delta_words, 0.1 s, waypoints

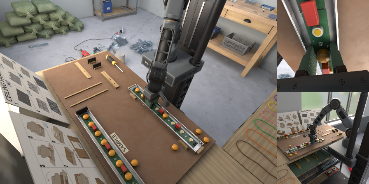R 126 635 563, 0 100 0, -77 0 -64, 31. Base. Camera 680, 6 71 70, 100 -9 0

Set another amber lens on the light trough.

R up 3 tipaway 0
